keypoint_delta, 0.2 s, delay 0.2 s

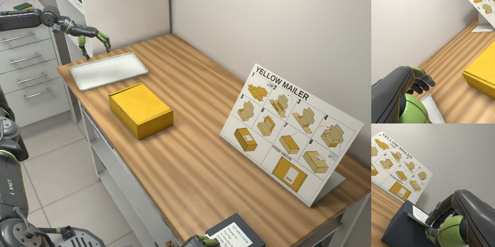R 60 817 468, 62 67 41, 55 -75 38, 0, tips 15 40 123, 21 54 125, 4 55 125, -13 52 122, -28 52 109. L -366 708 1291, 29 96 -7, -93 26 -25, 73, tips 14 -3 124, 21 -91 125, 4 -90 125, -12 -91 122, -28 -93 108. Base. Camera 1761, 0 65 76, 100 0 0

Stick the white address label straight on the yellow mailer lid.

R499495499498501500499501500t502513495i499492497m500496498r501495498l500499500 L517506492505497501487506488t501490500i500510500m500508500r500508500l500507501 B500500500
